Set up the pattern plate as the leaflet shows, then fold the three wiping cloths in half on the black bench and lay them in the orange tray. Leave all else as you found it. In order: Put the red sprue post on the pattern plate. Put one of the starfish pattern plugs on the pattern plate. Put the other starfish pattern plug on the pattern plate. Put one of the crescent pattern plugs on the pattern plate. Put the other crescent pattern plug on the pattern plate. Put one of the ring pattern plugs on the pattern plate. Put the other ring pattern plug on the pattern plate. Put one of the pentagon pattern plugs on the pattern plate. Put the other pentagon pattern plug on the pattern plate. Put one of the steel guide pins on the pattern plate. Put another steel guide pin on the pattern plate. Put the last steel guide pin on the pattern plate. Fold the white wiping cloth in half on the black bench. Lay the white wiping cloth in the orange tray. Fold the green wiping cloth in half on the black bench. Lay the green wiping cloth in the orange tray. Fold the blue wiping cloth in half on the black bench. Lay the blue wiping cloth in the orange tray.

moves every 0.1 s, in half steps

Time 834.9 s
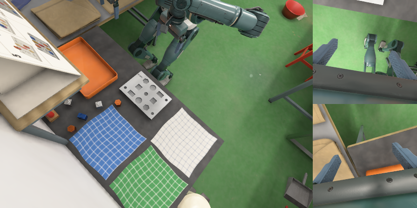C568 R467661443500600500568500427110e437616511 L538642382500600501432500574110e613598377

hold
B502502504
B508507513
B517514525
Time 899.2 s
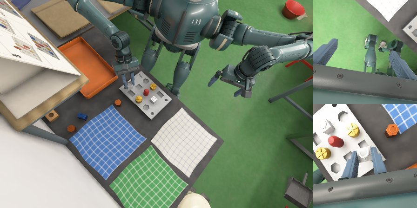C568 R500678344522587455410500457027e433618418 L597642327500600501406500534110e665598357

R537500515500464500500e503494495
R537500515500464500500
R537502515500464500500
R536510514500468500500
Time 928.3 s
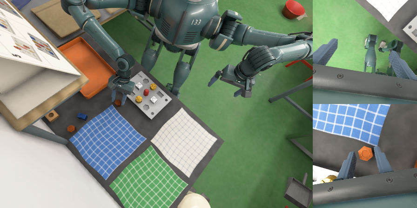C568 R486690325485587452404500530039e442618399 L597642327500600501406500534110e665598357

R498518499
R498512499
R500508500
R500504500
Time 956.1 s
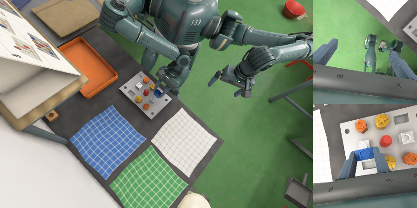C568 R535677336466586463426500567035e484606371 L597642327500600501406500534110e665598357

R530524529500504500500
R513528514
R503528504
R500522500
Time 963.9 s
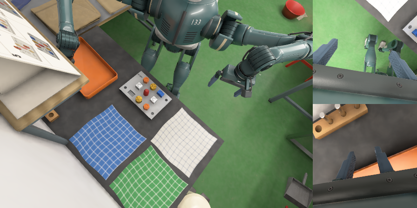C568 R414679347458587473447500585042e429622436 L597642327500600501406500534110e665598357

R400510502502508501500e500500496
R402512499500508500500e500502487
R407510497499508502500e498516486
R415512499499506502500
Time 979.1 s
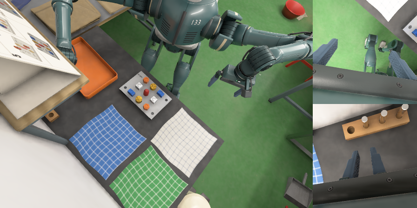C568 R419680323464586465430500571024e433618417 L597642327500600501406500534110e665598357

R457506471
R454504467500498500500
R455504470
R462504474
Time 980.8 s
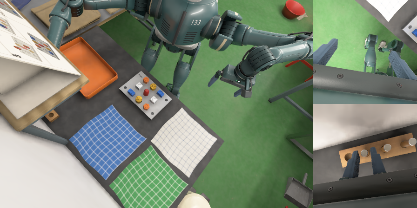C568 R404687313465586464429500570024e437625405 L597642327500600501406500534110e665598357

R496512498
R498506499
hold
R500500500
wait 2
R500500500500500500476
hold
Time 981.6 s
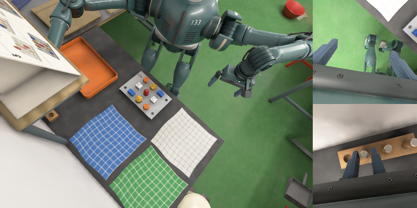C568 R403688312465586464429500570024e437626405 L597642327500600501406500534110e665598357

hold
hold
hold
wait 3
R500496500
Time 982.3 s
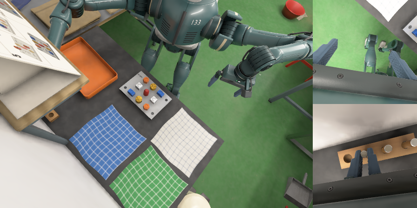C568 R403688312465586464429500570013e437626405 L597642327500600501406500534110e665598357

R500492500
R500484500
R503478499
R512474499
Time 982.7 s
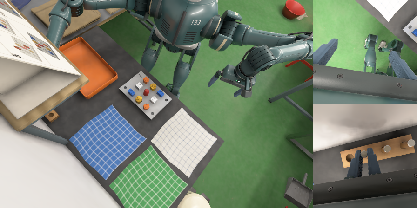C568 R404684312465586464429500570013e437624405 L597642327500600501406500534110e665598357

R527476500e502476505
R553480502500498500500
R578488502
R588492500500498500500
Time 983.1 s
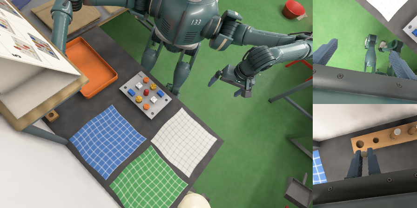C568 R417681313465586464428500569013e437620407 L597642327500600501406500534110e665598357

R589492498500496500500
R590490499501496498500
R590492499501496498500
R593492498500496500500
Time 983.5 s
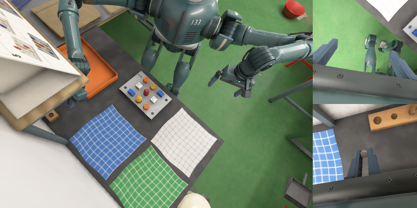C568 R437679313466586463426500567013e438616405 L597642327500600501406500534110e665598357

R594492497500496500500e519480476
R597494496500496500500e525478470
R600496493500496500500
R601494491501496498500
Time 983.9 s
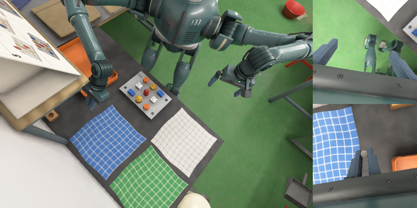C568 R459677312467586462424500565013e443612399 L597642327500600501406500534110e665598357

R598494492501496498500
R600496493500494500500
R600494493500494500500e544484458
R600494493500496500500e549484458
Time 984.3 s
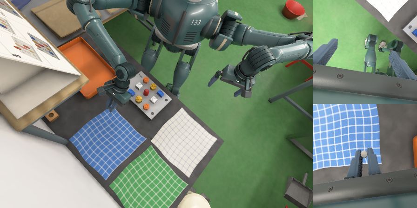C568 R481676310468586461422500562013e452610390 L597642327500600501406500534110e665598357

R600494493500496500500e552488457
R600496493500494500500e553492458
R599494495501494498500e556492461
R600496502501496498500
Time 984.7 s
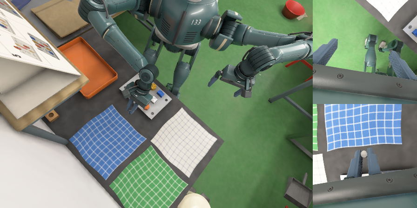C568 R504675309470587460419500559013e464607380 L597642327500600501406500534110e665598357

R598496510498496499500
R595498524498496499500
R592498536500496500500
R586500547500494500500
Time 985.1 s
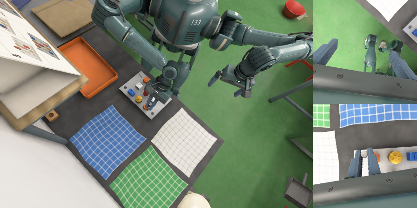C568 R525675316471586458418500557013e476606374 L597642327500600501406500534110e665598357

R582502556
R580502559500496500500
R578504558e553488489
R565508549503496499500e550492490
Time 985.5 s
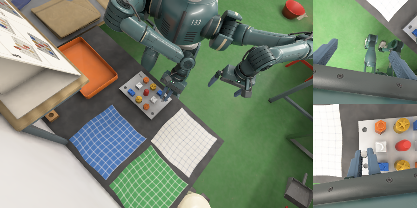C568 R542676328473586457416500554013e487604371 L597642327500600501406500534110e665598357

R550516539
R527524521
R510528507
R502522501
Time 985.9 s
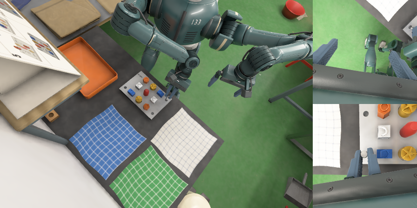C568 R547681332473587458416500554013e493605370 L597642327500600501406500534110e665598357

R500514500
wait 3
R500500500
hold
R501504498
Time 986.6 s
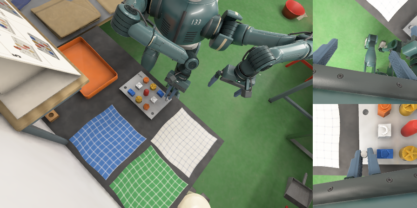C568 R547682332473587458416500554013e493606369 L597642327500600501406500534110e665598357

R501506498
R501506498
R500506500
R500506500
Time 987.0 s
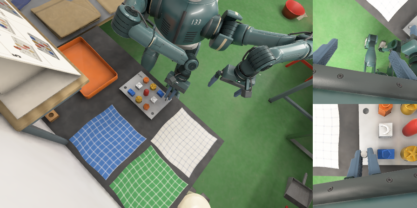C568 R547684332473587458416500553013e493607369 L597642327500600501406500534110e665598357

R500506500
R500506500
hold
hold
hold
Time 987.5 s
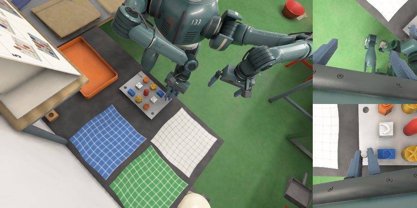C568 R547685332473587458415500553013e494608368 L597642327500600501406500534110e665598357

R500502500
hold
R500506500
R500508500497500501500
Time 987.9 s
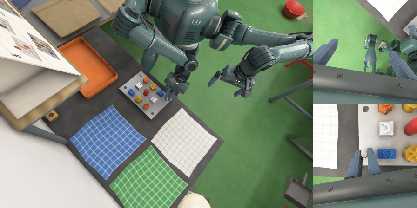C568 R547686332473587458416500553013e494608368 L597642327500600501406500534110e665598357

R499508502
R500508500500500500500
R500510500
R500508500
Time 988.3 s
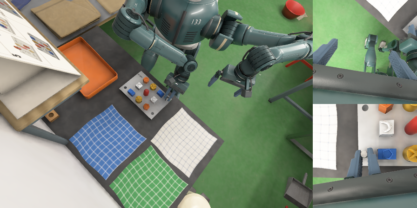C568 R547687332473586457416500554013e494609368 L597642327500600501406500534110e665598357

R500510500
R500512500
hold
hold
hold
hold
R500514500
hold
R500516500
R500518500
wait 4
R500516500
R500514500
R500508500
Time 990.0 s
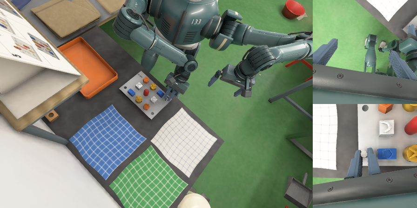C568 R547687332473586457416500554012e495609368 L597642327500600501406500534110e665598357

R500504500
R500500500
hold
R500498500
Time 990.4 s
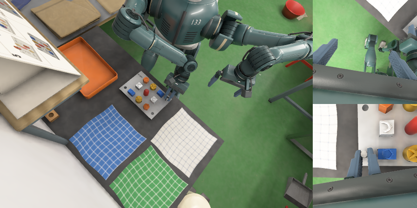C568 R547687332473586458415500553012e494609368 L597642327500600501406500534110e665598357

hold
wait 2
R500500500500500500512
hold
hold
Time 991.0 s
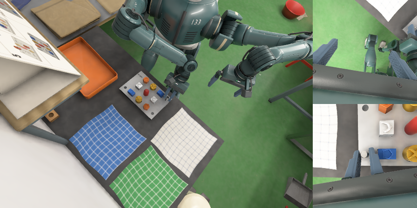C568 R547687332473586458415500553023e494609368 L597642327500600501406500534110e665598357

hold
hold
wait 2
R500494500
R500486500
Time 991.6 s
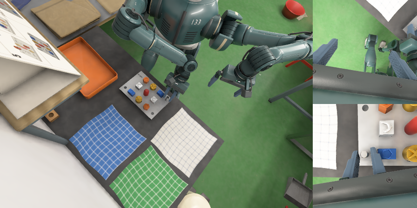C568 R547686332473587458415500553024e494608368 L597642327500600501406500534110e665598357

R500474500
R496466500
R484462496500502500500
R467464490
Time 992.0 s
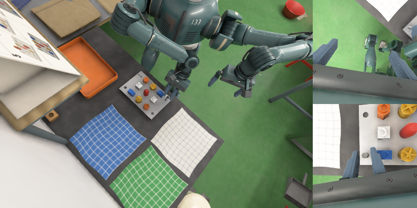C568 R546679332473586457416500554024e491605370 L597642327500600501406500534110e665598357

R438478481500506500500
R413492473500508500500
R403498470500508500500
R403498470500508500500e435496530
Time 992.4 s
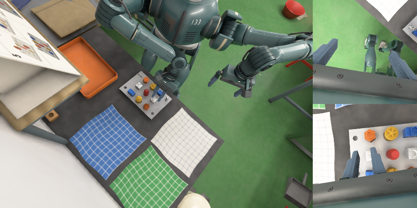C568 R528676327471586459419500558024e478604374 L597642327500600501406500534110e665598357

R404498473500508500500
R403496475500508500500
R399500482502506501500
R400502489502506501500
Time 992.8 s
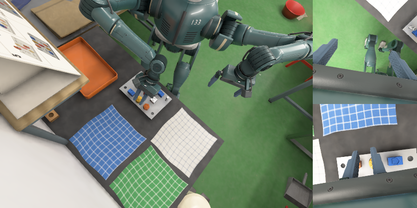C568 R507675321469587461422500562024e464605382 L597642327500600501406500534110e665598357

R400502498499506502500
R399502504499506502500
R399502509e443508554
R400504511500504500500e448506557
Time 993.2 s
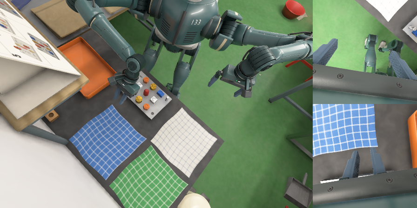C568 R484676322467587462424500565024e451607393 L597642327500600501406500534110e665598357

R399504513500504500500e453508557
R400504511500504500500
R400504511500504500500
R401504514500504500500
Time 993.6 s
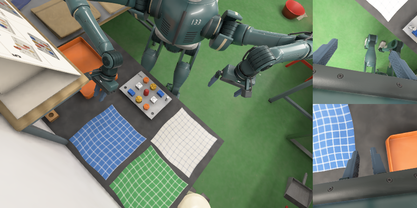C568 R462677324467587463426500567024e440610405 L597642327500600501406500534110e665598357

R401504512499504502500
R400504511499504502500e477514544
R400506507e482510540
R400504502500502500500
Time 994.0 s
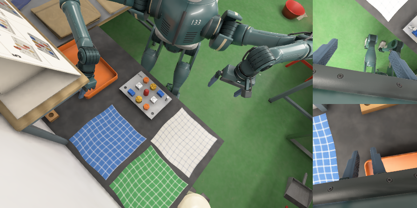C568 R440678326466587464428500569024e435614416 L597642327500600501406500534110e665598357

R399506495
R402508490
R407508488
R416506488
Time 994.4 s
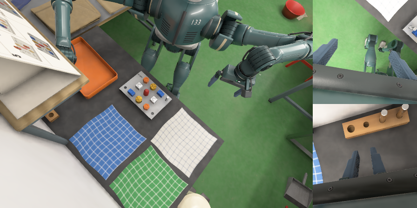C568 R418680324466587464428500570024e433618418 L597642327500600501406500534110e665598357

R426504491
R434504493
R444504496
R453504496
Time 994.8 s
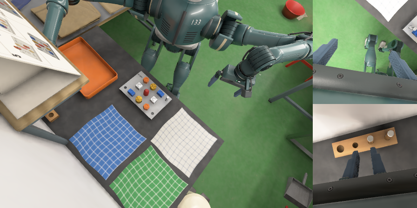C568 R403681323466587464428500570024e433621416 L597642327500600501406500534110e665598357

R466504496
R479502498
R489500499
Re502494496
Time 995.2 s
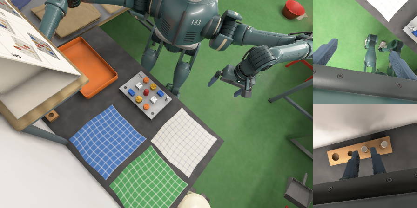C568 R397681322465587464428500570024e433622414 L597642327500600501406500534110e665598357

hold
hold
R500502500
R498506499
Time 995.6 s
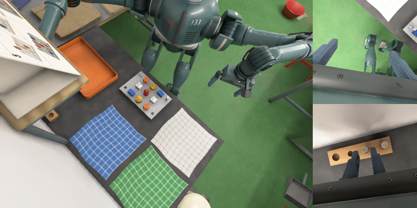C568 R397681322465587464428500570024e433621414 L597642327500600501406500534110e665598357

R497510496
R496514495
R494518495
R495520493
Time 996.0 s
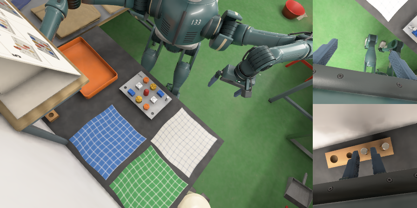C568 R396684321465587464428500570024e434623413 L597642327500600501406500534110e665598357

R497518494
R496516495
R496510498
R498506499
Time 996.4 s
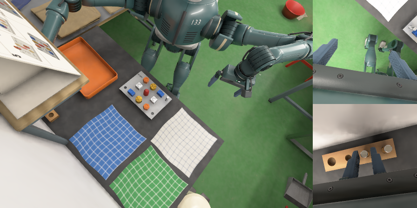C568 R395688320465587464428500570024e434625411 L597642327500600501406500534110e665598357

R498502499
hold
hold
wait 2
R500500500500500500475
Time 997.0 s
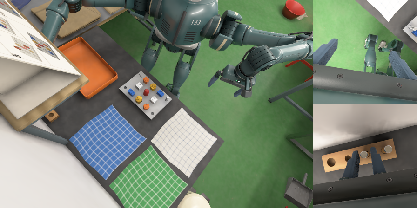C568 R395688320465587464428500570024e434625411 L597642327500600501406500534110e665598357

hold
hold
hold
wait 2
R500498500
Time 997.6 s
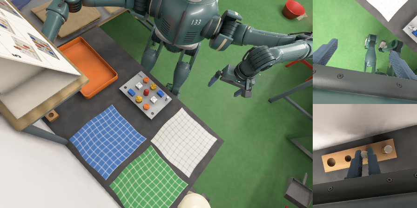C568 R395688320465587464428500570013e434625411 L597642327500600501406500534110e665598357

R500492500
R500484500
R503478499
R512476499
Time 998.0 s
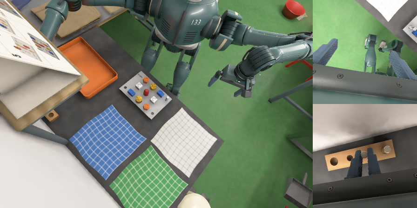C568 R396684320465587464428500570013e434624411 L597642327500600501406500534110e665598357

R525476499
R550482499500498500500
R573488497
R585492497500496500500
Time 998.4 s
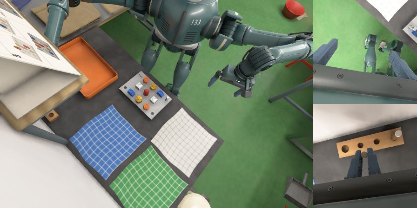C568 R408681320466586463427500569013e434620413 L597642327500600501406500534110e665598357

R588492496e505478498
R588492496500496500500
R589492494
R587492493501496498500
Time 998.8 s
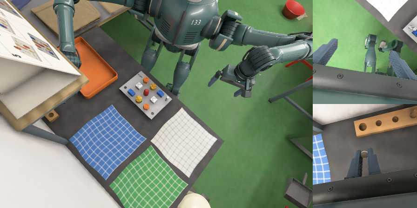C568 R428679319466586462425500567013e435616413 L597642327500600501406500534110e665598357

R590494490501496498500
R593494490500494500500e518482469
R595494486500494500500e522480466
R596494484500494500500e525482464
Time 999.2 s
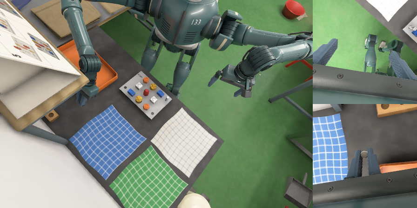C568 R449678316468586461423500564013e439613407 L597642327500600501406500534110e665598357

R596496484500492500500e527486460
R596496484500492500500e531486457
R598496485501492498500e535488455
R598496485501492498500e539490455
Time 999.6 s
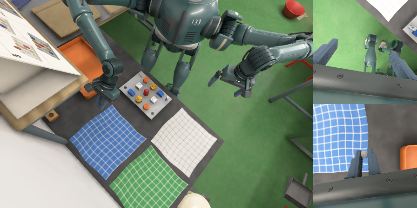C568 R470677313470587460419500559013e446609397 L597642327500600501406500534110e665598357

R596496484500494500500e544488453
R597494482500494500500
R597494482500492500500
R598496485498492499500
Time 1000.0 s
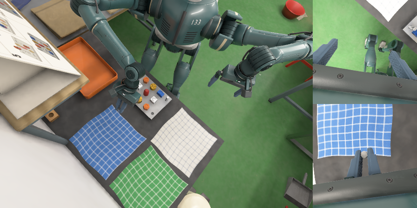C568 R492676309472587458416500554013e456607386 L597642327500600501406500534110e665598357

R597496487498492499500
R596496493501492498500
R599498499501492498500e561492464
R596500509500492500500
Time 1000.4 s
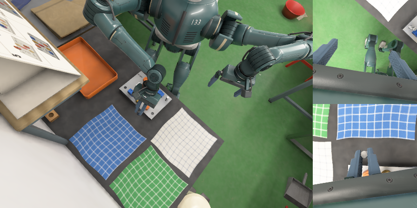C568 R514675308475587457413500549013e469607378 L597642327500600501406500534110e665598357

R592502518500494500500
R575510521500494500500
R556518518
R531524509
